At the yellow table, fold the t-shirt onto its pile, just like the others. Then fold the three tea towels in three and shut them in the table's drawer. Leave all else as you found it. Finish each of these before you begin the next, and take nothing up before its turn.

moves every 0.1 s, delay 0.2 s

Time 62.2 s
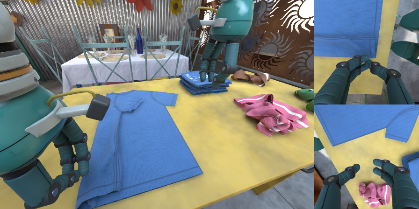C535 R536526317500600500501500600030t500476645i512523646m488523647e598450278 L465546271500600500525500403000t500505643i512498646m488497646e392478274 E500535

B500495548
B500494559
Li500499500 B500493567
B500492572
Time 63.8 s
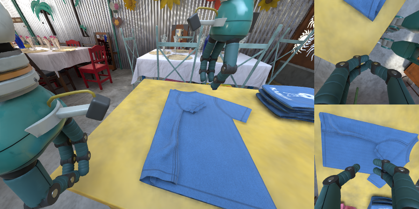C535 R536526317500600500501500600030t500476645i512523647m488523647e597450279 L465546271500600500525500403000t500505643i512497646m488497646e391478273 E500535

R503500501500503500500 L503499501500499500500t500502501i500499501m500498501
R508500502500507500500 L507499503500497500500t500507501i500493501m500493501
R513501503500512500500 L512498505500496500500t500515502i500484501m500484501
R516501504500515500500 L516497506500494500500t500518502i500480501m500481501
R518502505500517500500 L518497506500493500500
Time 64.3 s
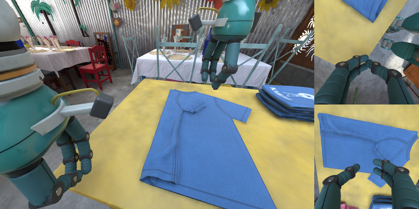C535 R539526317500600500511500599030t500476645i512523646m488523647e599450277 L468546272500600500529500404005t500512644i512491647m488491646e394478275 E500535

R519502505500518500500 L519498506500493500500i500492500
R519503505500519500500 L520498505500493500500t500502500
R518504505500519500500 L520498505500493500500
R518504505499519500500 L520498504500493500500
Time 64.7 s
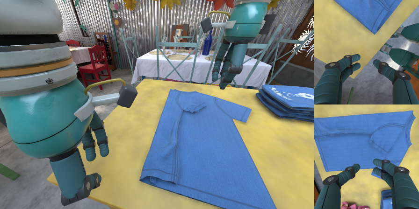C535 R547527319500600500537500593030t500476645i512523647m488523647e604451275 L476545275500600500539500408032t500525645i512476647m488477647e402480280 E500535

R517504505499518500500 L521499503500493500500t500499500i500501499m500500499
R517505505500518500500 L521499503500493500500
R517505505500519500500 L521499503500493500500i500501500
R516505505500519500500e505498496 L521499502501493500500
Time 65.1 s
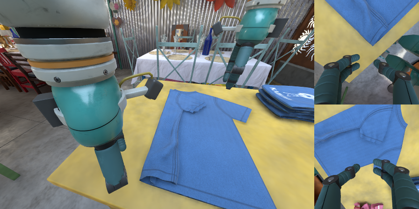C535 R554529322500600500561500579030t500476645i512523646m488523647e607452272 L485544276500600500548500412031t500524645i512477646m488477647e411482283 E500535

R515506504500519500500 L521499501501493500500
R514506504500518500500 L521500500500493500500
R514506504500518500500 L522500500500493499500
R514506505500519500500 L522500500500493499500
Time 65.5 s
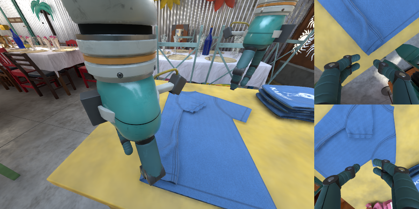C535 R560531323500600500579500561030t500476645i512523646m488523647e609451271 L493544277499600500556500417030t500524645i512477647m488477646e421483286 E500535

R514507505500519500500 L522500499500493500500
R513507504500518500500 L522500499500493500500
R513507504500518500500 L523500498500492500500
R512507504500518500500 L523500498500492500500
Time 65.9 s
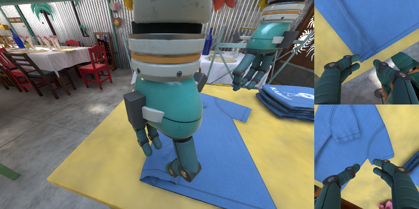C535 R567534325500600500594500533030t500476645i512523646m488523647e611453270 L504544277500600500566500425030t500524645i512477647m488477646e431484288 E500535

R511507504500519500500 L523500497500492500500
R511508504500519500500 L523501497501491500500
R511509503500519500500 L523503496501490500500
R511510503500518500500 L524504495500490500500
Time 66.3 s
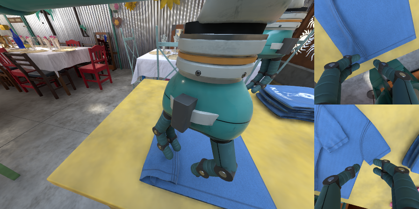C535 R572538327500600500600500505030t500476645i512523646m488523647e612455269 L514544276500600500575500434030t500524645i512477647m488477646e441485288 E500535

R510510504500518500500 L524505494500490499500
R509511504500519500500e498502501 L524507493500490499500
R509512504500519500500 L524508492500490500500
R509512504500518500500 L525508491500490500500
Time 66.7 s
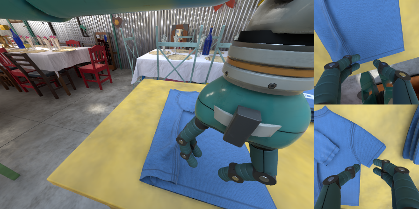C535 R576542328500600500597500477030t500476645i512523646m488523647e612457269 L525546273500600500584500446030t500524645i512477647m488477646e451488286 E500535

R508514502499518500500 L525510490500490500500
R508513503500519500500 L526510490500490500500
R507514503500519500500 L526509490500490500500
R507514503500518500500 L525510490501490499500
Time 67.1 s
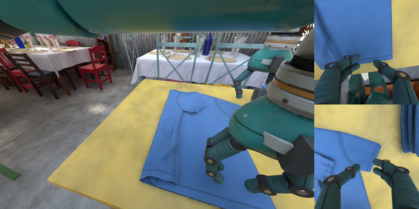C535 R580548330500600500587500451030t500476645i512523646m488523647e612459270 L536551269499600499592500460030t500524645i512477647m488477646e463491282 E500535

R506513503500516500500 L523510490501491499500
R505510502500512500500 L517507491500493500500
R503507501500509500500 L512505494500496500500
R501503501 L506503497500498500500
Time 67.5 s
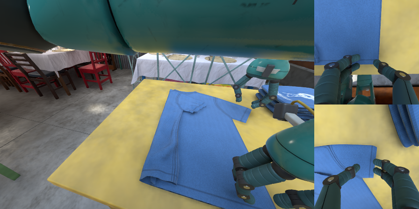C535 R583553331500600500574500433030t500476645i512523646m488523647e611463270 L545554265500600500596500471030t500524645i512477647m488477646e472493278 E500535

R500501501
R500500500
hold
R500500500
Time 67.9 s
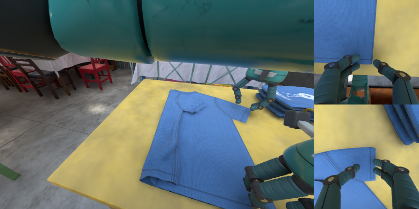C535 R583555331500600500570500429030t500476645i512523646m488523647e611463271 L547555264500600500597500474030t500524645i512477647m488477646e474493277 E500535

R500502500 L500501501
R500504500 L499504501
R500506500 L498507501
R500508500 L497508501
R500510500 L497509501
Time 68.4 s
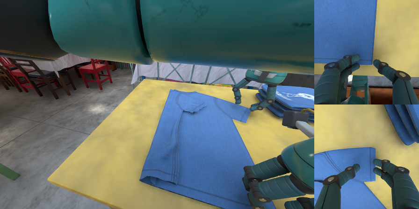C535 R583556331500600500570500429030t500476645i512523646m488523647e611464271 L547556264500600500597500474030t500524645i512477647m488477646e473494277 E500535

R500510500 L497509500
R500507500 L498507500
R500504500 L498506500i500499500
R500503500
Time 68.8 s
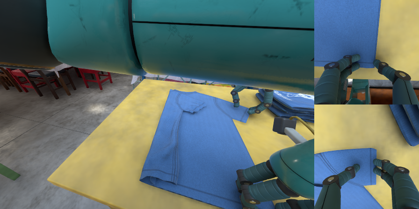C535 R583560331500600500570500429030t500476645i512523646m488523647e610466271 L546560265500600500597500474029t500524645i512478646m488478646e473495277 E500535

Li500497501m500499501
Li500497502m500498502
Li500496502
Rm500501500 Lm500497502
R500502501 Lm500497502
R500504501 Li500495502
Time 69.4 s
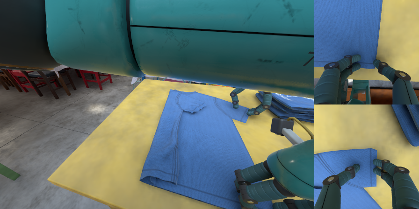C535 R583561331501600500570499429030t500476645i512523646m488523646e610467272 L545560265499600500597501474028t500524645i512479646m488479646e473495277 E500535

Ri500501501 Lm500496502
Li500494502
Li500494502
Li500493503m500495503
hold
Li500493503
Rm500501501 Lm500495502
Rt500504500i500497501m500497501 Lt500496500i500501501m500502501
Rt500505500i500496500m500496500 L499505500i500504500m500505500
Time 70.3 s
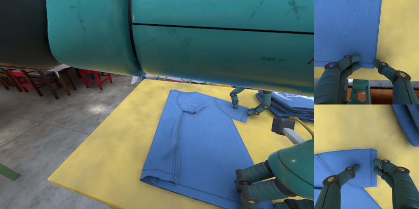C534 R583561332501600500570499429030t500476645i512523646m488523646e610467272 L546560265499600500597501474029t500524645i512478647m488478647e473495277 E500535

Rt500505500i500495500m500495500 L499504500t500495500i500505500m500505500
Rt500505500i500495500m500495500 Lt500495500i500505500m500505500
Rt500505500i500496500m500496500 Li500504500m500505500
Rt500505500i500496500m500496500 Lt500495500i500504500
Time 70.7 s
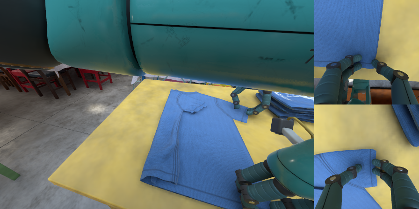C535 R583561332501600500570499429020t500481645i512518646m488519646e610467272 L545560265499600500597501474019t500519645i512483646m488483646e473495277 E500535

Rt500505500i500496500m500496500 L501503500t500495500m500504500
Rt500505500m500496501 Lt500495500i500503501m500504501
Rt500505500i500496501m500496501 Lt500495500i500503501
Rt500505500m500496501 Lt500495500i500503501m500504501
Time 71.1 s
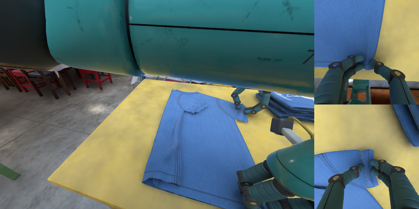C535 R583561332501600500570500429010t500487645i512514646m488514646e610467272 L545560265499600500597501474009t500513645i512487646m488487646e472495277 E500535

Rt500505500i500496500m500495500 Lt500495500i500504500m500505500
Rt500505500i500495500m500495500 Lt500495500i500504500m500505500
Rt500506500i500495500m500495500 Lt500495500i500504500m500505500
Rt500506500i500495500m500495500 Lt500494499i500504500m500504500
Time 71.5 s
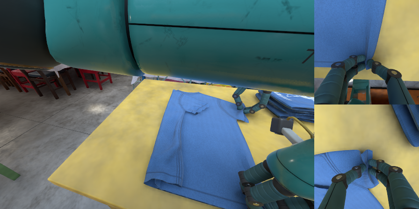C535 R583560332500600500570500429000t500492646i512510647m488509647e610467272 L545560265499600500597501474000t500508646i512491646m488492646e472495277 E500535

Rt500504500i500495500m500494500 Lt500494499i500504500m500499500
Rt500501499i500494500m500493500 Lt500498499i500505500
Ri500493499m500498499 Lt500499499i500503500
Ri500492498 Lt500489494i500507497m500508497
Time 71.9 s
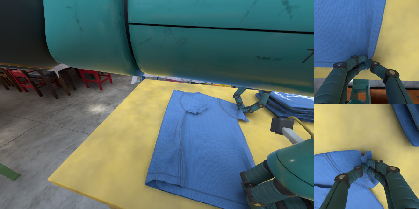C534 R583560332500600500570500429000t500492647i512507648m488506648e610467272 L545560265500600500597500474000t500507647i512493647m488491647e472495277 E500535

Rt500514494i500492496m500490496 Lt500479489i500513494m500515494
Rt500523488i500485492m500483492 Lt500473483i500519490m500520490
Rt500529483i500480489m500477489 Lt500474484
Li500518491
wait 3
R500501499 L500501500500500499500
R499497499500499499500 L500500500499500498500
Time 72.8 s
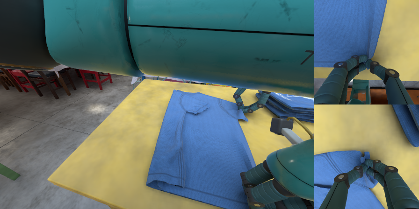C535 R583560332500600500570500429000t500494646i512505647m488506647e610467272 L545560265500600500597500474000t500505645i512494646m488494646e472495277 E500535

R498491500501497498500m500478488 L500497500499500497500
R496486501501495497500 L499493500499500497500
R494482501501494496500 L499491500499500496500
R491480501501493495500e495484504 L498490500498500495500
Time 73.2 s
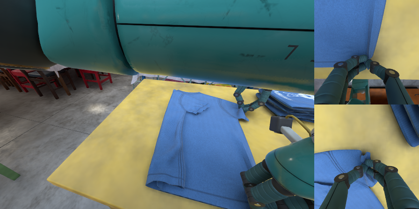C535 R582557332503600501573499432000t500494646i512505647m488506647e610464271 L545558265503600499597497474000t500505645i512494646m488494646e470495278 E500535

R489479502501493495500 L497490501498500494500
R487480503500492494500 L497491501498500494500
R485481503500491494500 L496492501498500493500
R483485503500490493500 L495495501497500492500
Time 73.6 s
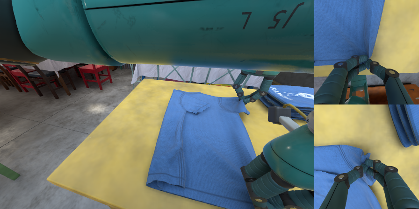C535 R577546333512599504581493442000t500494646i512504647m488506647e607457273 L544553265513599497596487474000t500505645i512494646m488494646e464495281 E500535

R481487504499490493500 L493496501497500492500
R479488505499490493500 L492496502498500492500
R479489505499490493500 L492497502498500492500
R479490505499490493500 L492498502498500493500
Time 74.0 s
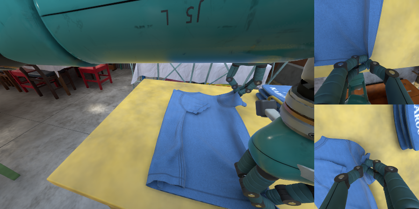C535 R569540335521598506588484455000t500494646i512504647m488506647e601454277 L541551266525597494593474475000t500505645i512494646m488494646e455497282 E500535

R477492505499490493500 L491498503497500493500
R476493506499490493500 L491498503497500492500
R477497505499490493500 L491500502498500492500
R477499505498490493500 L492500502498500492500e476513494
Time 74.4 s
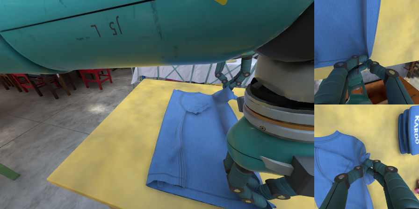C535 R559536338530595508591473469000t500494646i512504647m488506647e591452282 L538550267536593490590463476000t500505645i512494646m488494646e444501282 E500535

R478503505497490492500 L493501501498500492500
R479506505497490492500 L494501501498500493500
R479508505497490492500 L494502502498500493500
R480509505497490491500 L494502502498500493500
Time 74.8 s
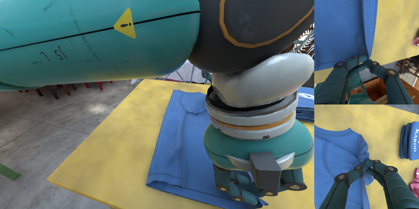C535 R550537340540591509591462484000t500495646i512504646m488506647e578454287 L535550268546588488585452477000t500505645i512494646m488494646e435506280 E500535

R480511505497490491500 L494503501498500493500
R480513504497490491500 L494503501498500493500
R481514504497490492500 L494503501498500493500
R482514504497490492500 L494504502498500492500
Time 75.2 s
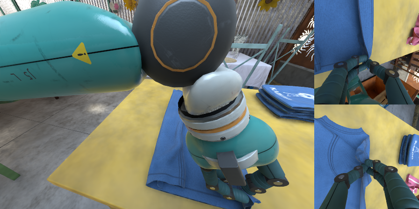C535 R542542342550586512586449500000t500495646i512504646m488506647e564459290 L532551268555582485579443479000t500505645i512494646m488494646e427509277 E500535

R483516504497491491500 L494505502498500492500
R484518504497491491500 L493505502497500492500
R486517503497493493500 L494505502498500493500
R489514502498494495500 L495505501499500495500
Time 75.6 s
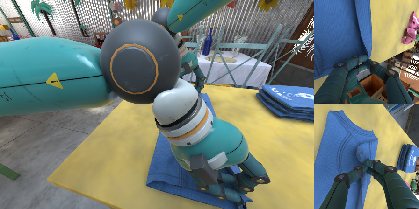C535 R534548344559579515578439514000t500495646i512504646m488506647e550467290 L530552269565574483572433481000t500504645i512494646m488494646e419513272 E500535

R493510502499495496500 L497504501499500496500
R496508501499497497500 L498502500499500497500
R498505500 L498501500
hold
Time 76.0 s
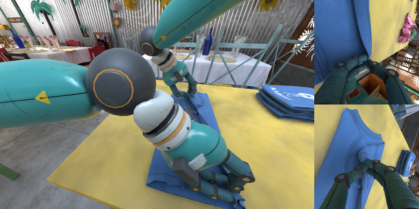C535 R532552345562576517574435520000t500495646i512504646m488506647e543473288 L529554269568571482568429481000t500504645i512494646m488494646e415515269 E500535

hold
hold
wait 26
R499500500499500501500t500525485i500484491m500480489 L500500500500500501500t500477486i500516492m500517492
R499500500499500502500t500513492i500494495m500490494 L499500500501500503500t500489493i500507496m500508496
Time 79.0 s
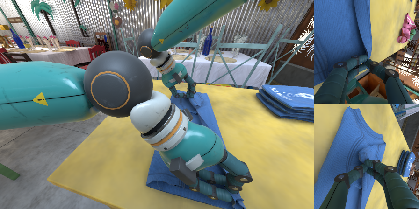C535 R532552345562576517574435520000t500495646i512504646m488506647e542473288 L529554269568571482568429481000t500504645i512494646m488494646e415515269 E500535

R498500500499500504500t500495498i500507499m500505498 L498500501501500505500t500506498i500495499m500495499
R497499500499500506500t500486499i500514500m500512499 L497500501502500507500t500514501i500489501m500489501
R497499499499500507500t500485500i500514501m500513500 L497500501502500508500t500515501i500488501m500488501
R497500499499500508500t500489501 L496500501502500510500
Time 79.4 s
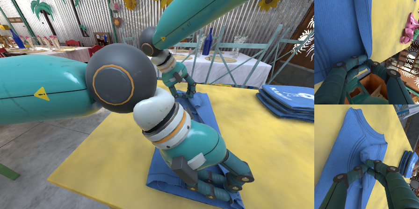C535 R531552345558580515577440521002t500490644i512509645m488510646e544472289 L528554270563576483573434480004t500510644i512490645m488490645e417513271 E500535

R496501499500500508500t500496501i500504501m500504501 L496500501503500511500t500504500i500496500m500497500
R496501500500500508500t500500501 L497500501503500510500i500499500
R496501500499500508500t500501500m500499500 L496501501503500510500t500499500
R496502499499501508500i500499500 L496502501503500511500
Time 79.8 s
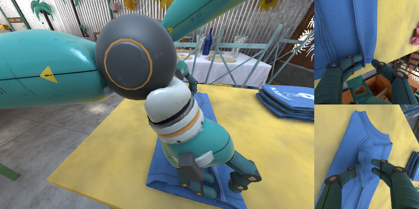C535 R529553344548586515584450521022t500480646i512519647m488519647e550470290 L526554270551585486582447478021t500520645i512481646m488482646e421509276 E500535

R497502499500501508500 L496501501503500511500
R496502499500500508500 L496502501503500510500
R495502500500500508500 L495502501503500510500
R494503499500500508500 L495502502503500511500
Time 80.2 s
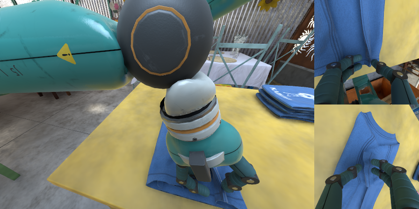C535 R526554344536592514590462521020t500481645i512518647m488518647e555469290 L523555271536593491590463476021t500519645i512481646m488482646e427505279 E500535

R493502499500501508500 L494502502502500510500
R492502498500501507500 L492502502502500509500
R490502498500501506500 L491501502502501508500
R488501497500501505500 L491501502502501506500
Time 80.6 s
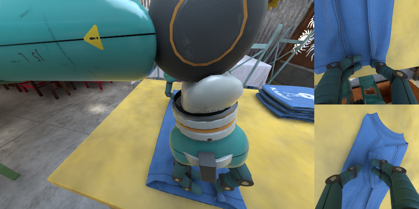C535 R523555343526596514594472520020t500481645i512518647m488518647e559469290 L520556272522597494594477475021t500519645i512481646m488482646e432501282 E500535

R488501497500501504500 L491502502501500505500
R488502497500501504500 L490502502501500505500
R488502497501501504500 L490502502501500506500
R489501497501501505500 L490501503502500506500
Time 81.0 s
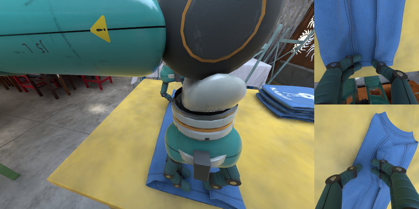C535 R518556342520597514596478518020t500481645i512518647m488518647e559470290 L516557273514599496595485474021t500519645i512481646m488482646e433499283 E500535

R491501498501502506500 L491500504502500506500
R494499499501502506500 L491499504502500507500
R497495499502502505500 L492495503501500505500
R499491499502503504500 L494491503501500503500
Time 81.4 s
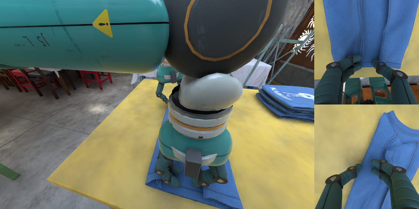C535 R514556341512598515598485515020t500481645i512518647m488518647e561470290 L511557274505600499596495474021t500519645i512481646m488482646e434496284 E500535

R500489499502503503500 L495489503
R500489500502502503500e507489500 L496488503500500502500
R501488500 L498488503
R501488500501501502500 L499487502500500501500
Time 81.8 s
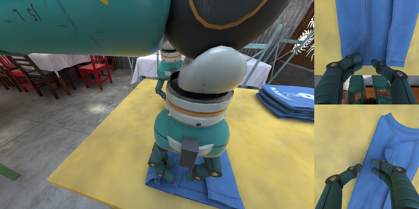C535 R514552341509598518599489512020t500481645i512518647m488518647e565466290 L509552275502600499597498474021t500519645i512481646m488482646e434493285 E500535

R501489500501502502500 L499488502
R501488500501502502500 L499488502500500501500
R500490500 L499489502
R501492500501501501500 L500491501501500501500
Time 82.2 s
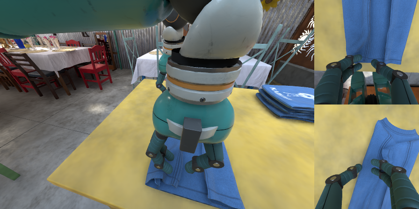C535 R514547341506598519599492509020t500481645i512518647m488518647e567463290 L509547276501600499597499474021t500519645i512481646m488482646e434490286 E500535

R501494500 L500494501
R500495500 L500496501
L500498501
L500499500
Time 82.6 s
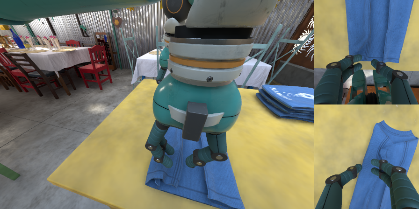C535 R514544341505598520599493508020t500481645i512518647m488518647e569461290 L509544277500600500597500474021t500519645i512481646m488482646e435488287 E500535

hold
hold
R505500501t500504500i500496500m500496500
R511500502500501501500t500505500i500495500m500495500
R518500503499502501500i500495500m500495500
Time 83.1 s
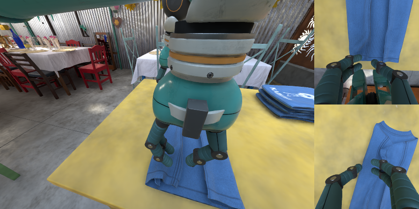C535 R515544341506598520599493508018t500482645i512517647m488517647e569461289 L509544277500600500597500474021t500519645i512481646m488482646e435488287 E500535

R523501503t500505500i500495500m500495500
R527502504498502501500t500505500i500495500m500495500
R528503504498502501500t500505500i500495500m500495500
R528503505498502501500t500505500i500494500m500495500
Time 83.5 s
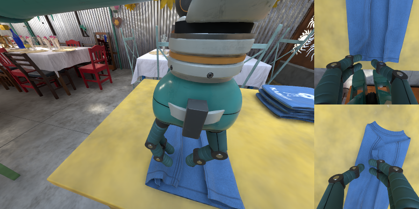C535 R526544343505598518600495505004t500489645i512510647m488510647e576461288 L509544277500600500597500474021t500519645i512481646m488482646e435488287 E500535

R528504505498503501500t500505500i500494500m500495500
R527507506498504501500t500502499i500497499m500498499
R524510506497504501500t500510495i500492496m500492496
R519515505496506501500t500518490i500486493m500485493
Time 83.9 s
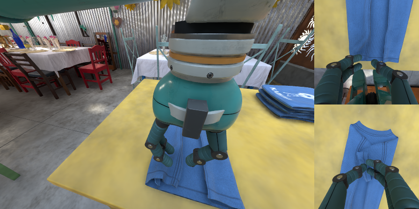C535 R538547345504599514600496501000t500494645i512505646m488506646e584463286 L509544277500600500597500474021t500519645i512481646m488482646e435488287 E500535

R513519503496507502500t500522487i500482491m500482491
R507518502497506502500t500515492i500487494m500488495
R503513502498504501500t500508496i500493497m500493497
R501506501t500501499i500499499m500499499
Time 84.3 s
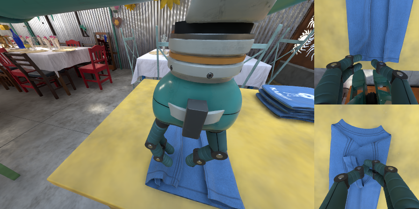C535 R543554346502600509600499492000t500498643i512502645m488502645e584468286 L509544277500600500597500474021t500519645i512481646m488482646e435488287 E500535

Rt500498501i500501501m500501501
R500500500i500501500
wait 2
R497501500
R495501501
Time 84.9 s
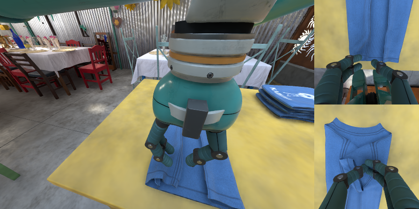C535 R543555346502600508600498491000t500495644i512504646m488504646e584469286 L509544277500600500597500474021t500519645i512481646m488482646e435488287 E500535

R491502502501500500500i500499500
R489502503
R487503503
R485503503501500500500
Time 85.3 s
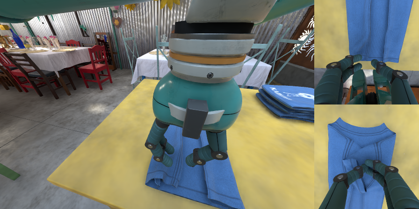C535 R539556347502600509600498491000t500495644i512504646m488504646e581470287 L509544277500600500597500474021t500519645i512481646m488482646e435488287 E500535

R485502502
R485501501501500499500t500505498i500496498m500496498
R486501502501500499500t500514493i500489495m500489495
R486501502501500500500t500521487i500482490m500483490
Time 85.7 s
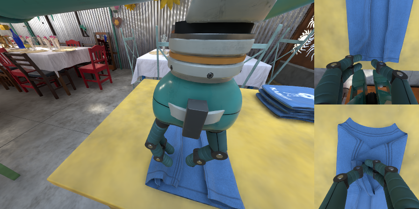C535 R532557348503599511600498491000t500496644i512503646m488503646e576471288 L509544277500600500597500474021t500519645i512481646m488482646e435488287 E500535

R486501501502500500500t500521487m500483490
R485501501t500519488m500484491
R485501501501500500500
R485500501501500500500
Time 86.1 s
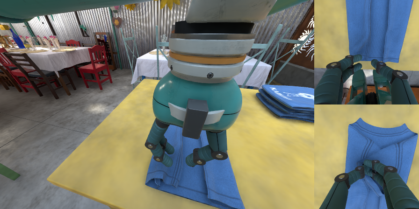C535 R526557349503599513600498491000t500500643i512501645m488501645e571472289 L509544277500600500597500474021t500519645i512481646m488482646e435488287 E500535

R485500501502500499500
R485501501
R485501501501500500500
R485500501501500500500
